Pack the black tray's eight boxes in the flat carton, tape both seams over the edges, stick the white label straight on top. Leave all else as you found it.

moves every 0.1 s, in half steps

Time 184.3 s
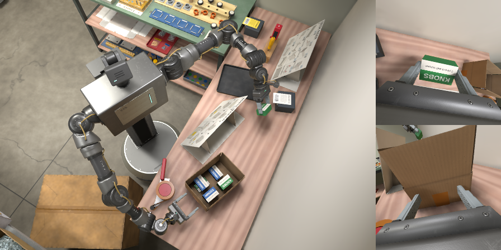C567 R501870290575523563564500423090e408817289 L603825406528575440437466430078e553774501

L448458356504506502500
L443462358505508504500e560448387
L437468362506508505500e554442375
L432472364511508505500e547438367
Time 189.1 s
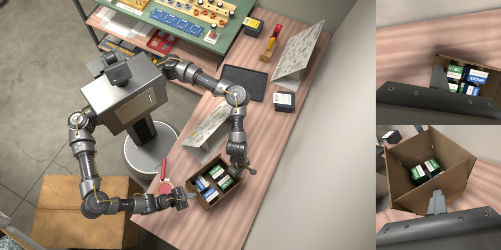C567 R506853296574562525532499405000e401775275 L565849321517597480422501437000e555758392

R538518527 L461532457
R538518527502498501500 L460540459499500502521
R535520525 L461542462
R526522525 L457542464499502502520
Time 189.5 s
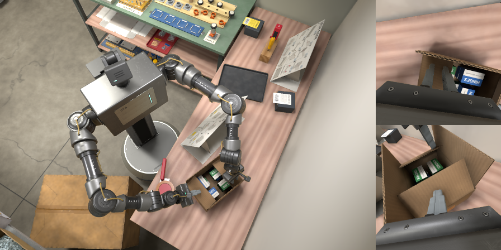C567 R512857300574563525532500405000e407778277 L558856314517597480422501437027e550763384

R518530524 L458542467
R509536522 L461542470497500501522
R502542514 L464540472
R496540509 L466538473500500500521
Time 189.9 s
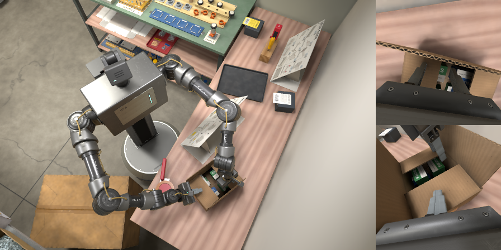C567 R514862303575562525532500405000e410783279 L551863309517596480422500437064e545768378

R493528506 L466526473
L469516477499500502521
L471510477
L476510480499500502500
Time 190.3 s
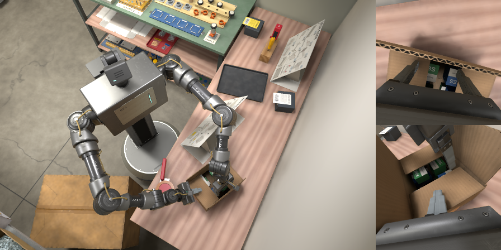C567 R513864303574562526533500405000e410785279 L546865305517596480422501437093e540771374

R498508499 L481508484
hold
hold
hold
hold
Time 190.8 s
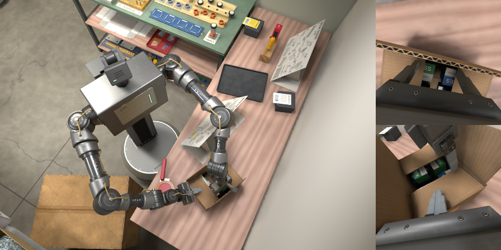C567 R513864303574562526533500405000e410785279 L544866303517596480422501437093e538772372

L493506492499500502512
R493502497 L487506490
R465480486 L487506490
R433454473
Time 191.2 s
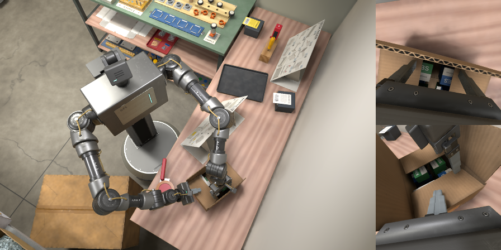C567 R511863303574562526533500406000e408784278 L543866302517597480422501437105e537773371

R409432473497502505500e417424465 L495504496
R398430487496504514500e416420472 Le499502502
R401438522492506532500e449406487
R413454558488510545500e501394507
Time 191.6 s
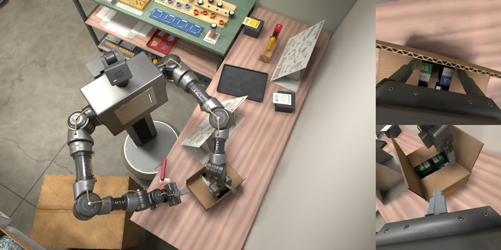C567 R496852300571566523531500405000e393770273 L543866302517596480422501437104e537773371

R447466584485510550500
R486478591486510544500
R532492577491506529500
R565500555
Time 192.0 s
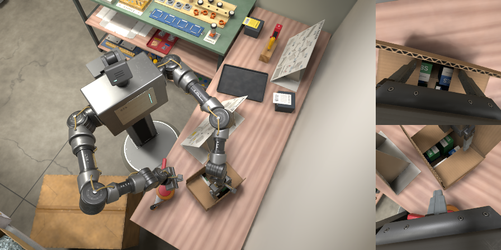C567 R489846317549586512524500403000e409753280 L543866302517596480422500437104e537773371

R570508511
R558512476
R551514458
R554516461
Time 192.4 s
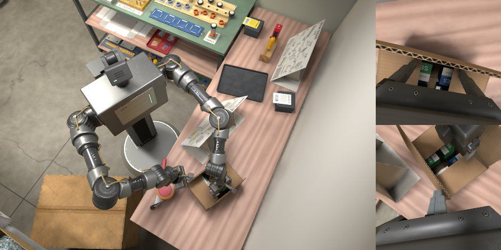C567 R499847316547587512524500403000e418755284 L543866302517596480422500437104e537773371

R557524467
R556532471e533526515
R544546472
R532556473
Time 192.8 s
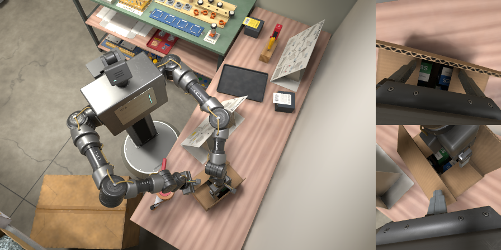C567 R508853310547587512524500403000e424760287 L543866302517596480422500437105e537773371

R523562475
R517558479 L500498500
R509542485 L500464500
R506526487 L500422500
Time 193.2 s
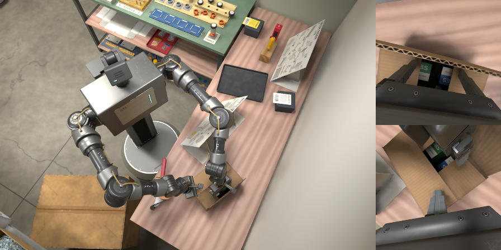C567 R511862306548587512524500403000e426768287 L543864302517596480422500437104e537771371

L500392500
R500510496 L504386497500500500486
L517402488495500496500
L536424475487500490461e503448512
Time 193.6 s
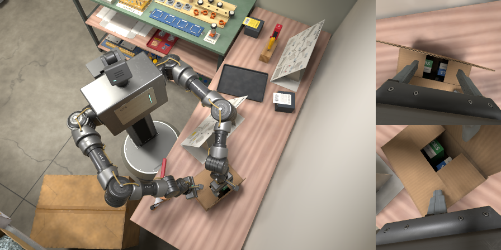C567 R511863306548587512524500403000e426769287 L543844301517596478422500437091e538758374

L558450461479500483500
L570474455474500479483
L554526466479500483500
L527564484487500490500
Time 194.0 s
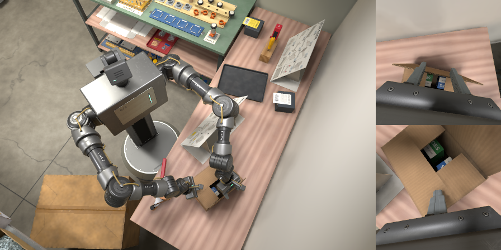C567 R511863306548587512524500403000e426768287 L554838294528590465422500437060e540756376

L494564513
R500510496 L472538536
L460516547
L457518553
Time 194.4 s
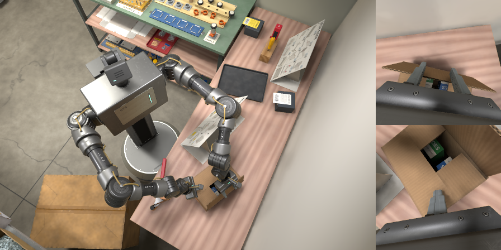C567 R511863306548587512524500403000e426769287 L551846299530588463422500437060e544760379

L460526547
L461536546
L463548540
L470558536e505526503
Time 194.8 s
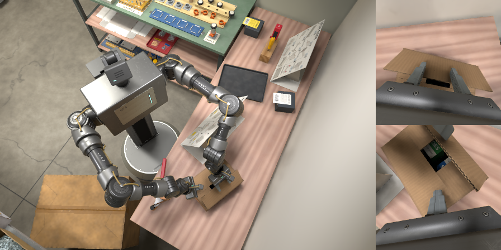C567 R511863306548587512524500403000e426769287 L544851307530588462422500437060e547762382

L478566527e502534496
L485566517e500538496
L491550509e499530497
L496528505
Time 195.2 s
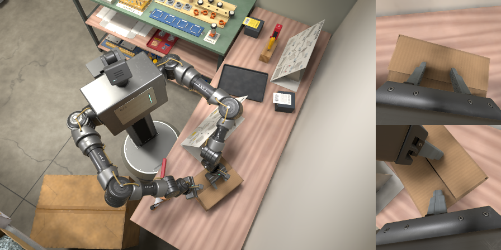C567 R511863306548587512524500403000e426769287 L541862311530588463422500437060e547768381

hold
hold
hold
R489484510 L511478485
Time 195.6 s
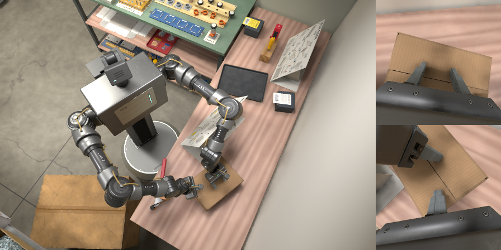C567 R511863306548587512524500403000e426769287 L541862311530588463422500437060e547768381

R476456524 L522448473
R459436540 L522416464498500504500
R442434548502500501500 L507404472495498506500
R419442555507508503500e452444480 L479388488489488519500
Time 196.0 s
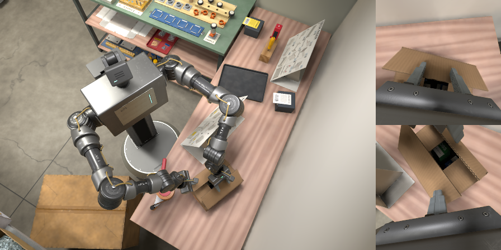C567 R503852313548587512524501403000e421760285 L544847306527588462423497436060e547761382

R398452558514518509510e446448479 L456378504483478532500
R382472557520536518509e453460482 L436376518480464546500
R377490555527552528540e464472487 L426384531479454559497
R385508547532570535540e482480496 L419392537481446568500
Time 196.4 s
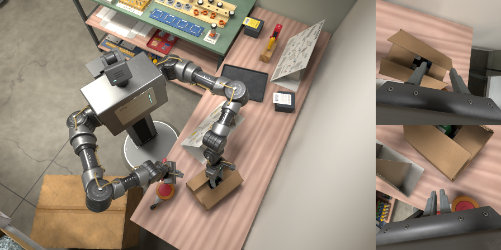C567 R482847323541590513498515401016e412752282 L532824309510589455446467423057e552750391

R396522537533580538540 L419404541483444574500
R412534527531588541529 L419412541488440578500
R427538519530590540500 L420420542490440582500e536502570
R440546514525592541500 L421430540497442582500e534512565
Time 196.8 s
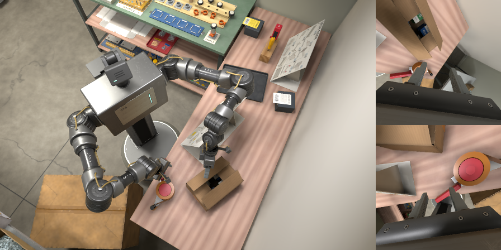C567 R466853329525596514441526424052e412753282 L517808317485583447501446416057e559748404

R452548508521594539500 L424436539500446584500
R463552504518594537500 L424442539506448585500
R471552500516596536500e523540507 L427444538510450587500
R478556501513594537500e522542504 L427448538516452587500
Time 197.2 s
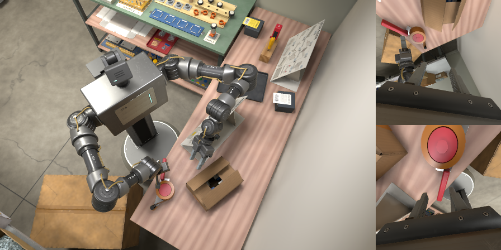C567 R459862329510598515404514476052e416759282 L503797325462571441554465423057e565753414

R481552498512590536500e520544505 L432452536518458584500
R487536499509560524500e510534502 L455470525513472557500
R494516499504528511500e504516502 L480488510507488528500
hold
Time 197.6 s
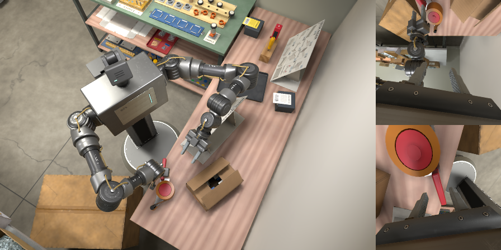C567 R457869329502598518401500511052e418765283 L496791329451562439573491432057e567758420

hold
hold
hold
hold
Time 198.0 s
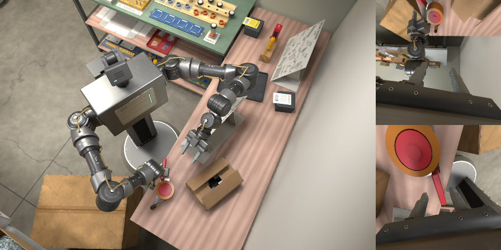C567 R457868329502598518401500511052e418765283 L496791329450562439573492432057e567759420

hold
hold
R498530499500498500491
R498558499500496500489
R497576501
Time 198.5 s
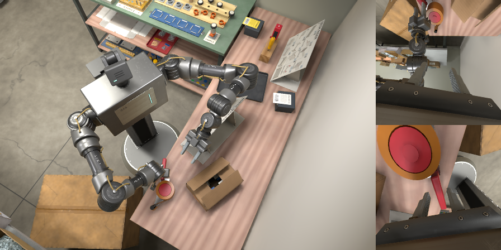C567 R457875329502598518400500509041e419769283 L496791329450562439573492432057e567759420

R498568499 L500502500
R498562499
R500554500498500499483
R500538500
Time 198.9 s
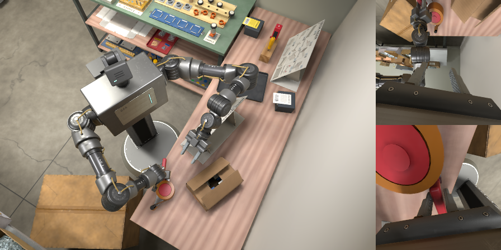C567 R457886329501598518400500509025e420780283 L496792329450562439573492432057e567759420

R500518500
hold
hold
R500500500500500500476
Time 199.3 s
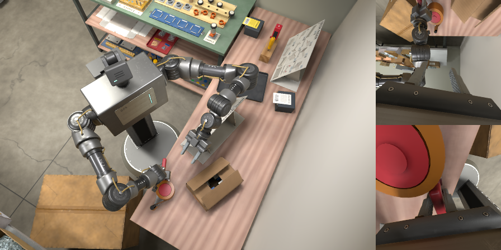C567 R457888329502598517400500509022e420782284 L496792329450562439573492432057e567759420

hold
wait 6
R500496500
R500474500e499476497 L502498501497500501500
R501448498e498456495 L502496501
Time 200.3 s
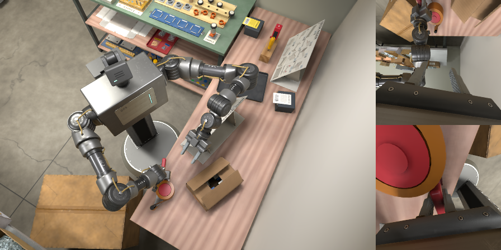C567 R457887329501598518400500509022e420781284 L496792329450562439573492432057e567759420

R505420494501506498500e489432490 L504494502e503498508
R510402489502512496500 L503494504
R519386478503518495500 L504492502497498501500
R523384471503524495500 L501500503
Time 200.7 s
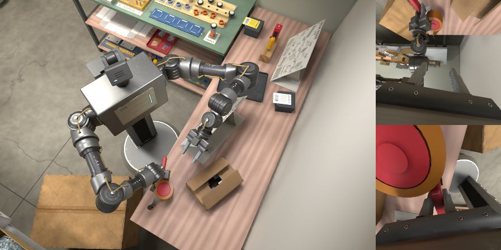C567 R459870327504598520401501515022e416768281 L497791329450561438573491432057e568759422

R530380465505528494500 L501498503500500500500
R533382463505530494500e451420490 L500498504502502501500
R534382461508530493500e452426495 L499500502
R537382458508530493500e453430498 L497502501502500501500
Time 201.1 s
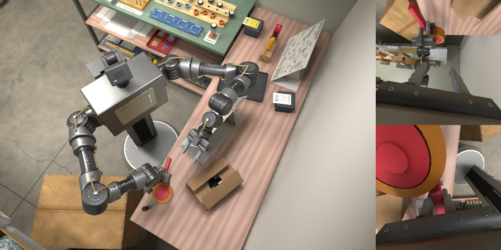C567 R464848320512597523406504534022e407753279 L497791329449560438573492432057e568759422

R539384454509532491500e452438499 L496502498
R540388453507534490500e455446501 L496504498501500498500
R541390451508538488500e457452502 L497504496
R541394451508538488500e462462502 L494508493
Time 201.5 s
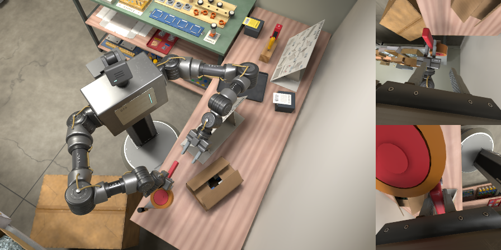C567 R472827312524594525417507555022e397743279 L496791329450561439573492432057e568759421

R535416459507532490500e472472502 L484518482
R524442472505522494500e483480503 L475532468501500498497
R512472484 L464546454
L457554446
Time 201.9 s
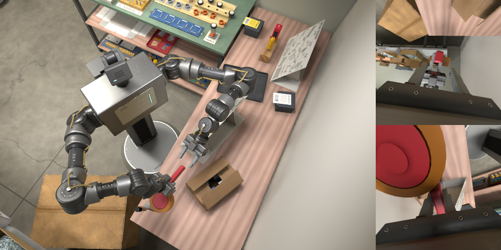C567 R477815305533591524427508568022e393739279 L492796324450562439573491432054e566761414

L453556445500500500490
L456552448500500500487
L461544455
R499496502496500500500 L469538463
